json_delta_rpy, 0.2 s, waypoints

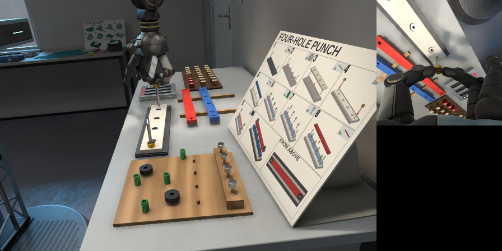R 599 150 104, -4 4 -100, -82 57 5, 13, tips 0 -20 158, 30 111 168, 0 16 159, -30 111 168. Base. Camera 768 -801 360, -7 91 -40, 100 4 -8

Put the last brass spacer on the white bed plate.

{"arm": {"position": {"x": 0.1, "y": 0.1, "z": -18.1}, "grip": 0.06, "thumb": {"thumb_x": 0.0, "thumb_y": 1.5, "thumb_z": -0.9}, "index": {"index_x": 0.0, "index_y": -0.2, "index_z": -0.1}, "middle": {"middle_x": 0.0, "middle_y": -1.3, "middle_z": -0.7}, "ring": {"ring_x": 0.0, "ring_y": -0.1, "ring_z": 0.1}}}
